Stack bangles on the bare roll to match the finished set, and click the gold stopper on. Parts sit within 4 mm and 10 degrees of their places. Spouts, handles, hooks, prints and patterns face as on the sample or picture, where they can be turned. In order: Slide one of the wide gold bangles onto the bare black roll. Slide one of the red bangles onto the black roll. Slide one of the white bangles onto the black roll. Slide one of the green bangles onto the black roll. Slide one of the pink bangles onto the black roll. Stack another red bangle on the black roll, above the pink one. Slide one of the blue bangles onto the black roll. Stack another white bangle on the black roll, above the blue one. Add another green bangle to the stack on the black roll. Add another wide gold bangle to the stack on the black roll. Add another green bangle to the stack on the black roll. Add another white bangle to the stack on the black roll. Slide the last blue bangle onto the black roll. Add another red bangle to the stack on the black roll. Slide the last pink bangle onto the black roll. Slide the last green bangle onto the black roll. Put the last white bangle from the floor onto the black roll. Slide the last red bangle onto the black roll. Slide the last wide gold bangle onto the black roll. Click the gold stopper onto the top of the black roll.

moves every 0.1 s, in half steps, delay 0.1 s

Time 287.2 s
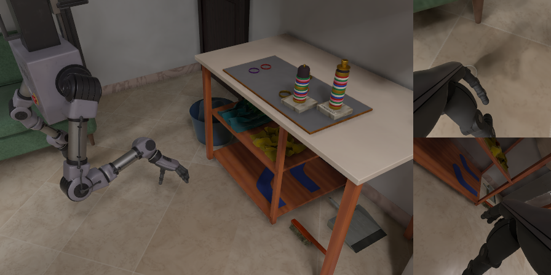C537 R450764527507597477599497517096t515488623i526605624m505606625r484606622l460602603e373711467 L299823632560573467532441426067t515488612i520457618m505355610r489460566l473462559e270702589

hold
hold
hold
hold
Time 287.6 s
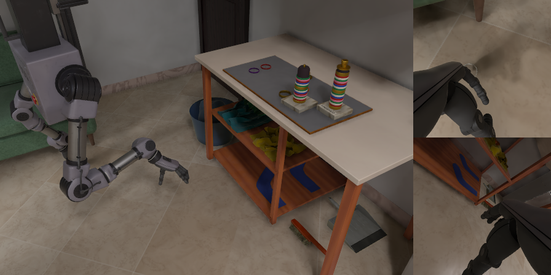C537 R450764527507597477599497517096t515488623i526605624m505606625r484606622l460602603e373711467 L299824631560574468533441426067t515488612i520457618m505355610r489460566l473462559e271703589

hold
L500502498
L500504500
L502504502498498500500
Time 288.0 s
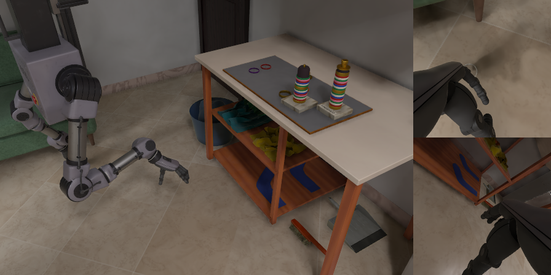C537 R450764526507597477599497517096t515488623i526605624m505606625r484606622l460602603e373711467 L300824631560574468533441426067t515488612i520457618m505355610r489460566l473462559e271703589

L502504502
hold
L500504500
hold
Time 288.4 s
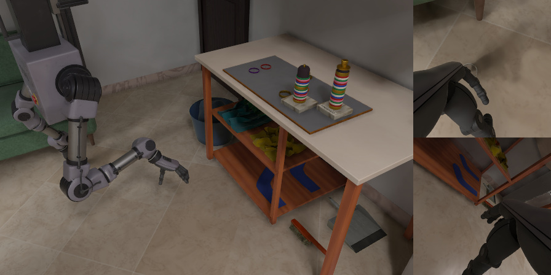C537 R450764527507597477599497517096t515488623i526605624m505606625r484606622l460602603e373711467 L300825632560573468533440427067t515488612i520457618m505355610r489460566l473462559e272703590

L502504500
L502504500500498502500
hold
L500502500
